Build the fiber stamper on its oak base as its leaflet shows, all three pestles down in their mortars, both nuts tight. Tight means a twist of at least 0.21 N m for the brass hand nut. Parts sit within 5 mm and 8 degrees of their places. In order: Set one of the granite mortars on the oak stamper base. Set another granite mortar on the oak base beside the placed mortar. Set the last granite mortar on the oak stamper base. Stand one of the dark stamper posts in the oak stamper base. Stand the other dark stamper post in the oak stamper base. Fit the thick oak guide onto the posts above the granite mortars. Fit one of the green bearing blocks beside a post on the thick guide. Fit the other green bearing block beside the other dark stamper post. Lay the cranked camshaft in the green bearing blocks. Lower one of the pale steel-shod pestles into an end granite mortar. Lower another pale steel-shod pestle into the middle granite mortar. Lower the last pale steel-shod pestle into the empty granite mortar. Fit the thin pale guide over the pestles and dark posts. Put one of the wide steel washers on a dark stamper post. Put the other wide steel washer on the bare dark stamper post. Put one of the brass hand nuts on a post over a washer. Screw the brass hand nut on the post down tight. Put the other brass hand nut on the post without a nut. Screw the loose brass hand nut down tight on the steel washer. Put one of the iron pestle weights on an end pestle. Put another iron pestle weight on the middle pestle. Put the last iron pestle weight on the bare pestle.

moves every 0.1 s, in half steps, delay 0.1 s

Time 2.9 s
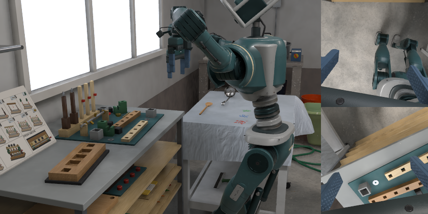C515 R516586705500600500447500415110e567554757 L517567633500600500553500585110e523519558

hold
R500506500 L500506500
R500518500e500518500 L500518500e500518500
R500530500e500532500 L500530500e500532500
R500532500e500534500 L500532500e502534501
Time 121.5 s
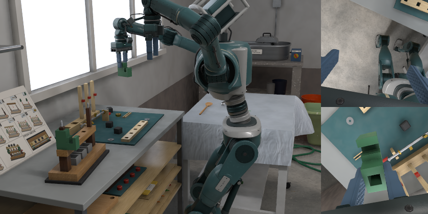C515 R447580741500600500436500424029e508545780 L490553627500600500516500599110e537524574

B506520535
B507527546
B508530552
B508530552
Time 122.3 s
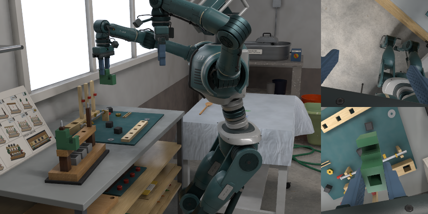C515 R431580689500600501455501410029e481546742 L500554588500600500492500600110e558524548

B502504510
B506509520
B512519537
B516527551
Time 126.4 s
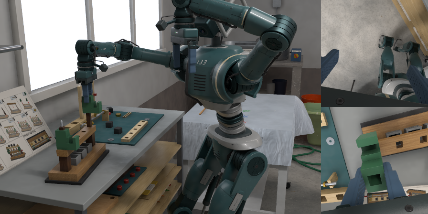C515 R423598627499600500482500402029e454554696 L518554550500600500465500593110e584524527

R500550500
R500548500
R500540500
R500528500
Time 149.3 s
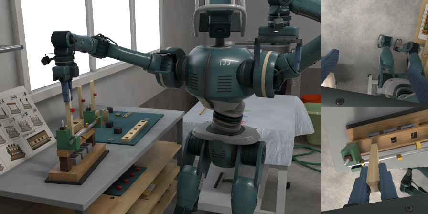C515 R415584581500600500518500598015e433544653 L590554544500600500413500549110e655524569

R500534500
R500544500
R500544500
R500544500
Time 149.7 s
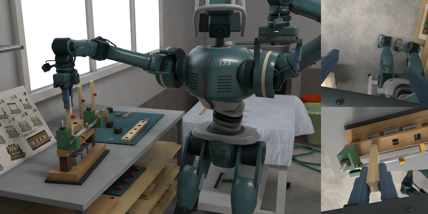C515 R414593581500600500518500598015e432547654 L590554544500600500413500549110e655524569

R500544500
R500546500
R499544502
R499534502
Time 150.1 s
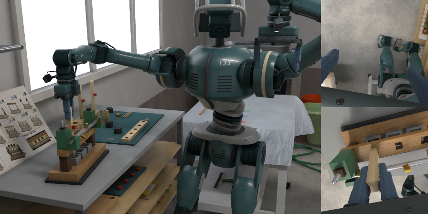C515 R414601581500600500518500598015e431550655 L590554544500600500413500549110e655524569

R499522502
R500512500
hold
hold
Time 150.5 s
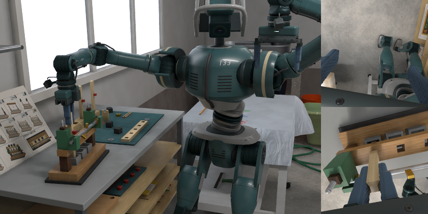C515 R414605582500600500518500598015e430552655 L590554544500600500413500549110e655524569

hold
R498504499500500500514
R498504499500500500512
hold
hold
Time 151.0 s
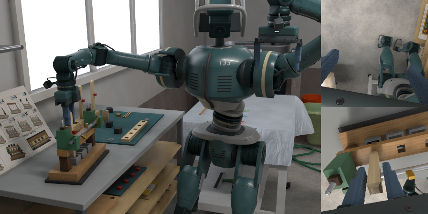C515 R414606581500600500518500598027e430552655 L590554544500600500413500549110e655524569

R502488501
R500472500e504484500
R500456500e505480496
R500442500e506476497
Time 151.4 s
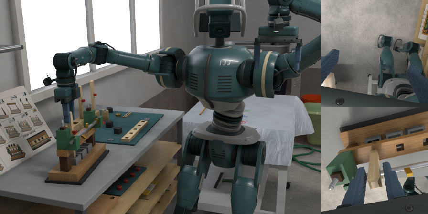C515 R414602582500600500518500598027e431551655 L590554544500600500413500549110e655524569

R500442500
R500454500
R500472500
hold
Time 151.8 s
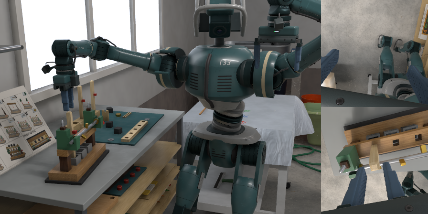C515 R414591582500600500518500598027e432547654 L590554544500600500413500549110e655524569

R500498500
hold
hold
B497499495
B490497482
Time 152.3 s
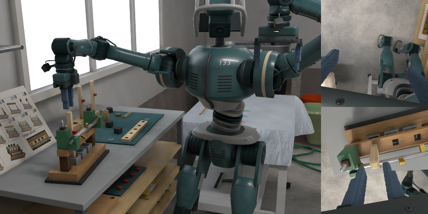C515 R414590582500600500518500598027e432546654 L590554544500600500413500549110e655524569

B479494464
B470492449
B465491441
B465491441
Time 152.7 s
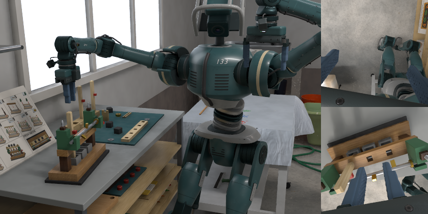C515 R410590609500600500529500596027e436546674 L580553551500600500419500559110e650524568

B469492448
B478494461
B489497479
B495497489
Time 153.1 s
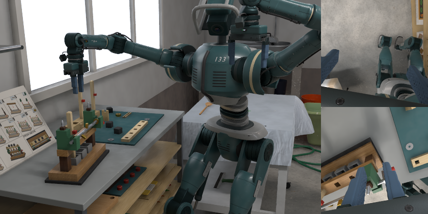C515 R410590644500600499543500590027e446546709 L570553562500600499429501570110e640523569

B491494481
B481489463
B472484448
B468482440
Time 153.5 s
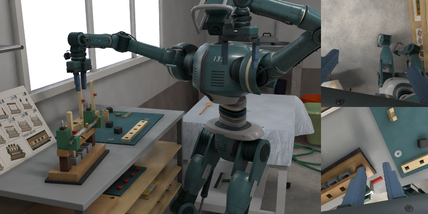C515 R411590667500600500551500586027e453546729 L561554570500600500436500577110e632524570

B468482440
B473485448
B481489462
B490494481
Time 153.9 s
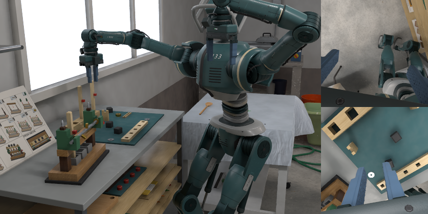C515 R417590705500600499564500577027e468546759 L550553586500600499449501586110e620523575

hold
hold
hold
hold
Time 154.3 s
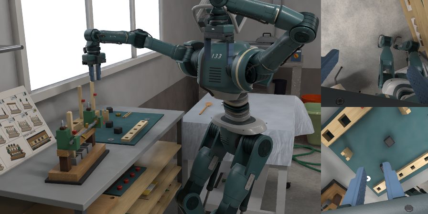C515 R417590706500600500565500576027e469546761 L550554586500600500449500586110e619523575

hold
hold
hold
R491500527500494500509
R483498559500486500500
